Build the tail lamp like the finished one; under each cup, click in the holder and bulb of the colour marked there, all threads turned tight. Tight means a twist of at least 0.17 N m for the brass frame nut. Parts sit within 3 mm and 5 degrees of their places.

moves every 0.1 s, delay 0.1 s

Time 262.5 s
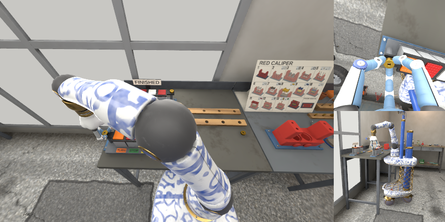C550 R430617315499600499596501471018t500483646i514509646m485509646e499542275 E500550

Rt500512495i485494492m515489491
Rt500510496i488495494m512491493
R501498500500498500500t500504499i496498498m504497498
R500498500500495500500t500500499i501500500m500501500
R500498499500489500500t500499499i501501500m499501500
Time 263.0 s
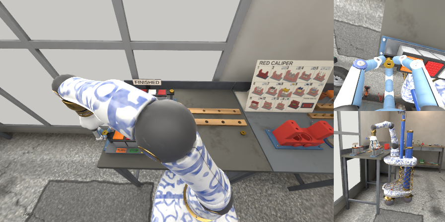C550 R430617315499600498595501470019t500481647i514509646m484508646e499541275 E500550

R500499499500482500500t500499499i502501500
R501499500500467500500t500498500i502501500m499501500
R501500500500454500500t500497500i503501500m497502500
R500500500500448500500t500497500
R500500500500446500500i502501500m497502500
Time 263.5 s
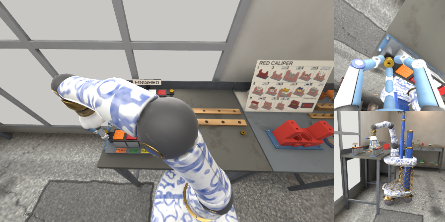C550 R430617315499600498599501516026t500478646i518511646m482510647e500541276 E500550

R500500500500445500500i502501500
R501500500500446500500
R500500500500446500500t500499500
R500500500500446500500i501500500
R500500500499446500500
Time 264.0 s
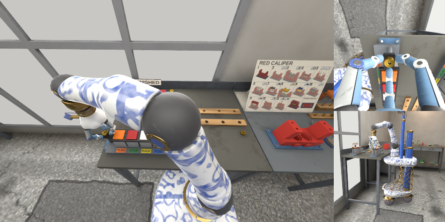C550 R430617315500600499533501594032t500476646i520512646m479512647e502541280 E500550

R500500500499446500500
R500500500500445501500
R500500500500446501500
R500499500500446500500
R500499501500446500500
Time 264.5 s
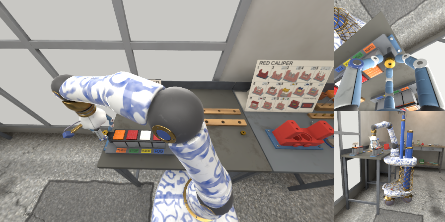C550 R430617315499600499448500586032t500475646i521512646m479512647e503541282 E500550

R500500500500446500500
R501500500500446500500
R500500500500446500500
R500500500500445500500
R500500500500445500500
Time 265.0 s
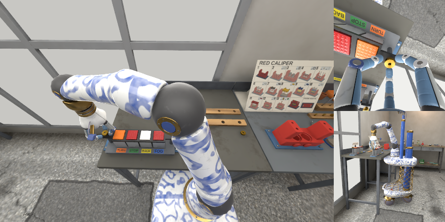C550 R430617315499600499400499506032t500475646i521512646m479512647e505542286 E500550

R500500500500446500500
R500500500500446500500e501501504
R500500500500446500500
R500499500500445500500
R501500500500446500500
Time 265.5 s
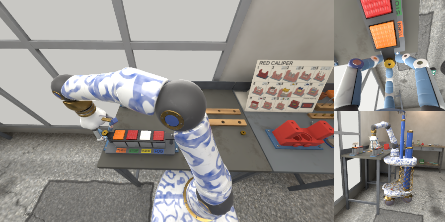C550 R430617315499600499440499420032t500475646i521512646m479512647e506542289 E500550

R500500500500446500500
R500500500500446500500
R500500500500446500500
R500500500500446500500
R500500500500446500500
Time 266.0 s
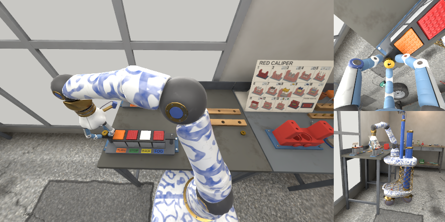C550 R430617315499600499533499405032t500475646i521512646m479512647e508543293 E500550

R500500500500449500500
R501500500500468500500
R500500500500487500500
hold
hold
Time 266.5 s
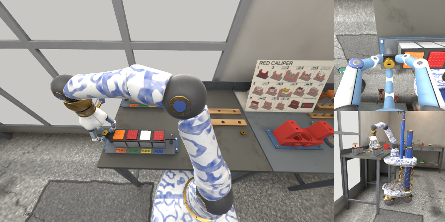C550 R430617315500600499585500447032t500475646i521512646m479512647e509545297 E500550

R500500500500503500500t500502500i498499500m503499500
R500500500499506500500t500508500i496498500m505497500
R500500500500511500500t500505500
R501500500500518500500t500504500i496498500m505497499
R501499499500533500500t500499500i496498500m501500499
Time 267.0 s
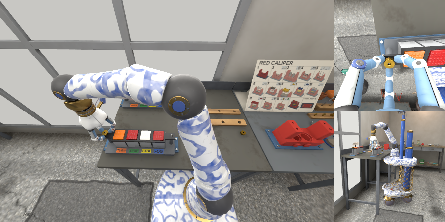C550 R430617315500600499580499441024t500481646i518510646m482510647e508545296 E500550

R500499500500546500500i496498500
R500499500500552500500t500504498i497498498m505497498
R500500500500554500500t500511496i489494494m513492494
R500500500500555500500t500516492i481490488m520487488
R500500500500554500500t500517492i480489488m521486487
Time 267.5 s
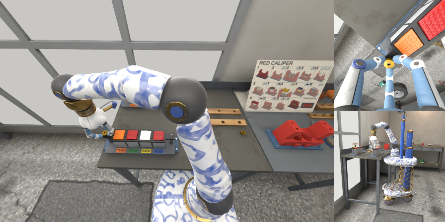C550 R430617315499600498515499401020t500482646i516508646m485510646e507543292 E500550

R500499500500554500500
R500499500500554499500i480490488
R501499500500554499500
R501499500500555500500i479491488
R501499500500555500500
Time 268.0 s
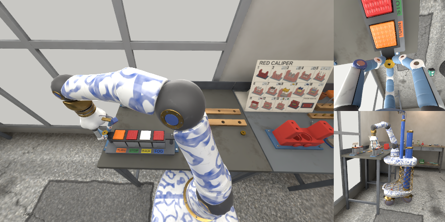C550 R430617315499600499427499432018t500483646i516507646m486510646e506542288 E500550

R501499500500555500500
R501499500500554500500
R501499500500554500500
R500499500500555499500
R500499500500554499500
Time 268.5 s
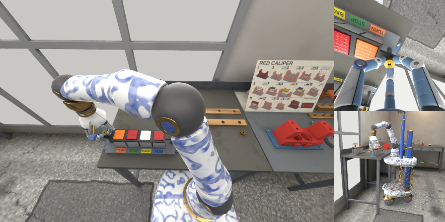C550 R430617315499600499403499523018t500483646i515508646m486510646e505542285 E500550

R501499500500554500500
R501499500500554500500
R501499500500555500500
R501499500500555500500
R501499500500554500500i479491488m519485487
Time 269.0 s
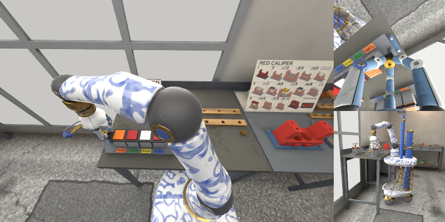C550 R430617315499600498465501594018t500483646i516508646m486510646e503541282 E500550

R501499500500554500500
R501499500500554500500
R500499499500555499500e495500491
R500499500500555499500
R501499500501554500500
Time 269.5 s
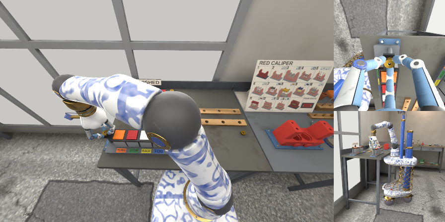C550 R430617315499600498558502581018t500483646i516508646m486510646e501541279 E500550

R501498500501554500500
R501498500500554500500i479492489m519485487
R501499500500554500500
R501499500500551500500
R500498500500533499500
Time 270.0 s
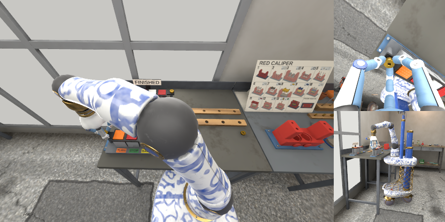C550 R430617315499600499600501497018t500482646i515508646m486509646e500541275 E500550

R500498500500513499500
Rt501514493i483494491m517487489
Rt501511495i486495493m514489491
Rt501511495
Rt501511495
Rt501511495i487495493
R501498499
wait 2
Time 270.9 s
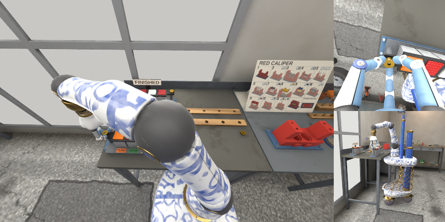C550 R430617315500600499595500469019t500482646i515508646m485509646e499542274 E500550

R501497500500498500500t500506497i493497497m508495496
R501496500500496500500t500501500i500500501m500501500
R501497500500490500500t500499500i501500500m499501500
R500498500500482500500t500499500i501501500m499501500
R500499500500466500500t500499499i502501499m499501499
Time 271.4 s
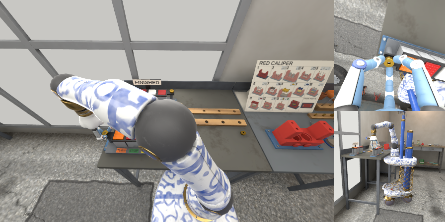C550 R430616315500600499598500479022t500480647i516509647m484510647e499542275 E500550

R500500499500451500500t500498499i502501499m498501499
R501500500500444501500t500496500i504502500m497502500
R501500500499442501500t500497500
R500500500499442500500m497501500
R500500500500442500500m498501500
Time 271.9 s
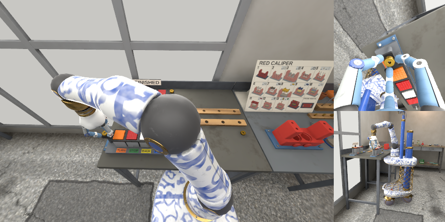C550 R430616315499600498577502564030t500476646i520512646m481512646e501541277 E500550

R500500500500443500500
R500499500500443500500
R500500500500442500500t500499500
R500500500500442501500
R500500500499442501500
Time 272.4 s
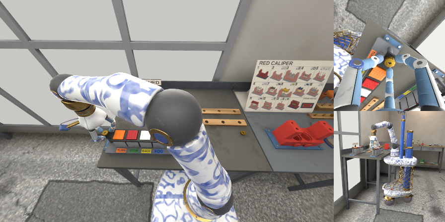C550 R430616315500600499484501599032t500476646i521512646m479512646e503541281 E500550

R500500500500443500500
R500500501500443500500
R500500500500443500500
R500500500500442500500e501501503
R500500500500442500500
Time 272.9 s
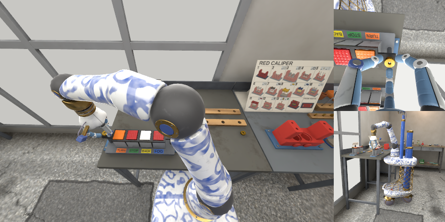C550 R430616315499600499407500538032t500475646i521512646m479512646e504542284 E500550

R500499500500442500500
R501500501500443500500
R500500500500443500500
R500500499500443500500
R500500499500442500500
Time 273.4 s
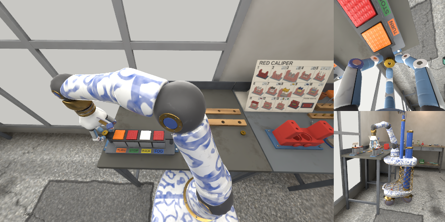C550 R430616315499600499421499439032t500475646i521512646m479512646e505542287 E500550

R501500500500442500500
R500500500500442500500
R500500500500443500500
R500500500500443500500
R500500500500447500500
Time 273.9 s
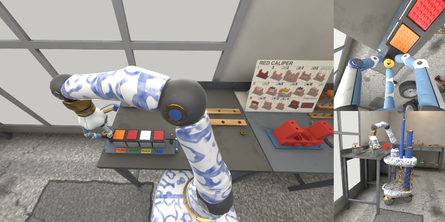C550 R430616315500600499522499403032t500475646i521512646m479512646e507543292 E500550

R500500500500465500500
hold
hold
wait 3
R500500500
hold
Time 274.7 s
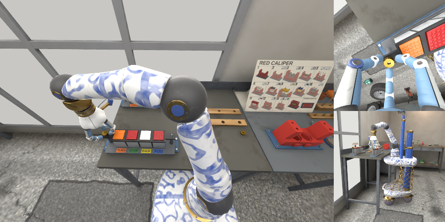C550 R430616315500600499551499414032t500475646i521512646m479512646e508544294 E500550

hold
R500501501500501500500t500505500i496498500m504497500
R500502501499504500500t500510500m508495500
R500502501500511500500t500504500i496498500m504498500
R500500500500519500500t500504500i496497500m504498500
R500499500500533500500t500499500i496497500m499500500
R500500500500547500500t500508497i491495496m509494496
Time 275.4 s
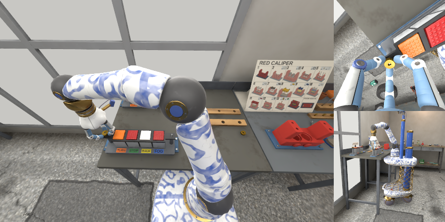C550 R430617316500600499537499407023t500481647i517510647m483510647e507544293 E500550

R500500500500554500500t500514493i483491490m518489490
R500500500500556500500t500520489i475487483m525485483
R500499500500556500500
R500499500500556500500
R500499500500556500500m523485484
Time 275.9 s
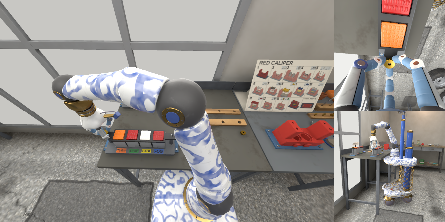C550 R430617315499600498448498414018t500484646i516507646m486510646e506543289 E500550

R500498500500555499500
R500498500500556499500
R500499500500556500500
R500498500501556500500
R500498500500555500500i475490484
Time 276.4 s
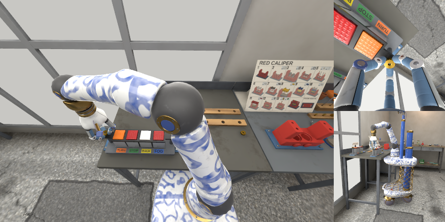C550 R430617315499600498400499508018t500483646i516507646m486510646e504542285 E500550

R500498500500556500500
R500498500500556500500
R500498500500556500500
R500498501500556500500
R500498501500556500500
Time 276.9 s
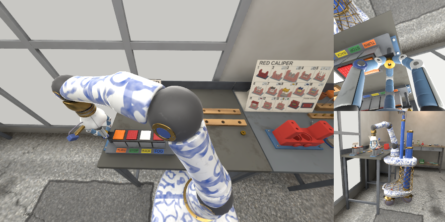C550 R430617315499600498444501583018t500483646i516507646m486509646e503541283 E500550

R500498501500555500500
R501498501500556500500
R501498500500556499500
R501498500500556499500e495500491
R501498501500555500500
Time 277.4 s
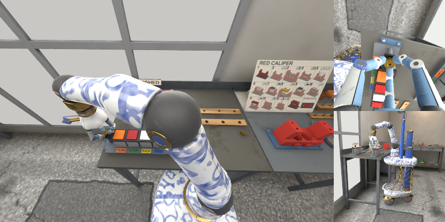C550 R430617315499600498541502591018t500483646i515507646m485509646e502541280 E500550

R501498500501555500500
R501498501501556499500
R501498500500556499500
R501498500500552500500
R501498500500534500500
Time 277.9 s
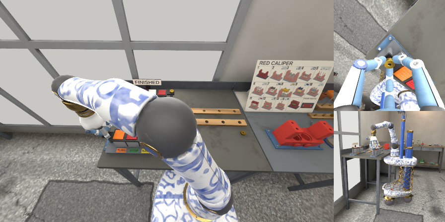C550 R430618315500600498599501515018t500483646i515507646m486509646e500542276 E500550

hold
hold
Ri475491484m522483484
Rt500515493i481492489m517487489
R501497500500498500500t500505498i493497497m506495497
R501496500500496500500t500499500i501500500m500501500
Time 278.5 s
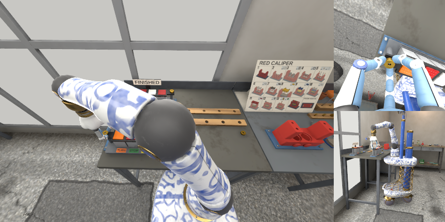C550 R430618315499600498599500486018t500483646i516507646m486510646e499542275 E500550

R501497500500490500500i501501500m499501500
R501498500500482500500t500499499i501501499m499501499
R501499500500471500500t500499499i502501499m499501499
R500500500500462500500t500497500i503502500m497502500
R500500500500457500500t500497500m497502500
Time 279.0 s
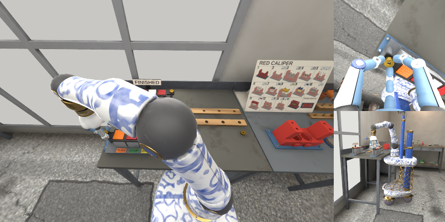C550 R430617315499600499599501512024t500480646i518508646m483511646e500542276 E500550

R500500500500456500500m498501500
R500500500500456501500i501502500m498500500
R500500500500456501500t500499500
R501500500500456500500i501502500
R500500500500459500500m499500501
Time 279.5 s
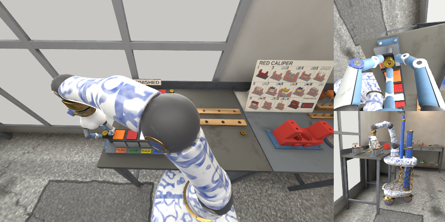C550 R430617315499600499562502579030t500477646i521510646m480512646e501541278 E500550

R500500500500474500500t500499501
R500499500500490500500
hold
hold
R500501500499502500500t500503500i498500501m503498500
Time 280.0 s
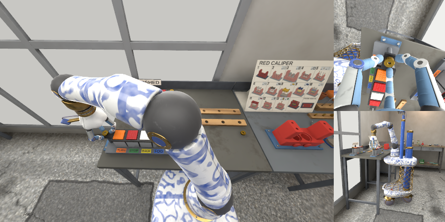C550 R430617315499600499527501596032t500476647i521512646m479513647e502541280 E500550

R500501500499505500500t500506500i493497501m505497500
R500501500500511500500i496498501m505497500
R500500500500518500500t500506500i495497500m505497500
R501500500500534500500t500503499i497498498m503498498
R501500501500548499500t500509495i487493493m512493493
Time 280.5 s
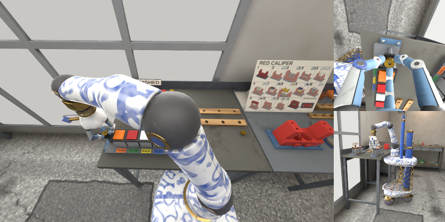C550 R430617315499600498541502591022t500481647i517510647m484510647e502541279 E500550

R500500500500556499500t500517490i478488486m520487486
R500499500500557500500t500521488i473487483m523485484
R501499500501558500500t500518491i476491486m519483486
R501499500501554499500t500516492i478495488m515482488
R501499500500535499500t500514493i479498490m511483490
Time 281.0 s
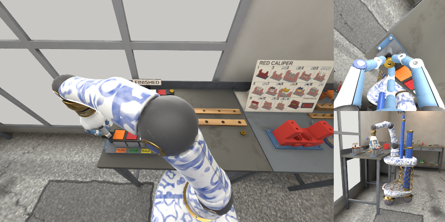C550 R430617315499600498598501520018t500483646i517504646m489513645e500541276 E500550

R501499500500514500500t500515492i477498489m512481489
Rt500518491i477498489m515478487
Rt500520489i475497486m518476484
R500499499t500515493i483494491m517484489
R500498499500498500500t500505498i493499498m505493497
R500497498500495500500t500499500i501500500m499500500
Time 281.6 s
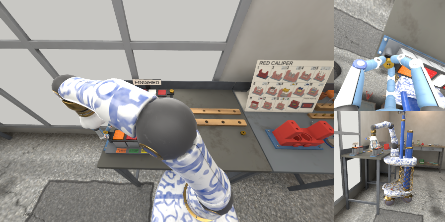C550 R430617316499600499599500489018t500482646i515503645m488513646e500542276 E500550

R500498499500489500500t500499500i501501500m499500500
R500499499500481500500t500498499i501501499m498500499
R500499499500466500500t500498499i501501499m498501499
R501499500500452500500t500497500i502502499m497502500
R500500500500445500500e502500503
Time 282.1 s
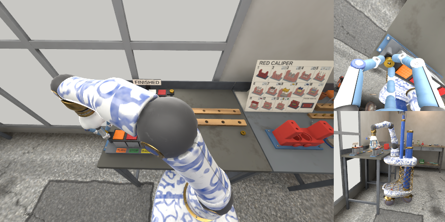C550 R430617315500600499598501518024t500479646i518505645m486514645e500541276 E500550

R500500500499443500500t500499500
R500500500499443500500t500499500i501503500m498499500
R501500501500447501500i501504501m497498500
R500500500500466501500m497498501
R500500499500486500500t500499501i501503502m497498501
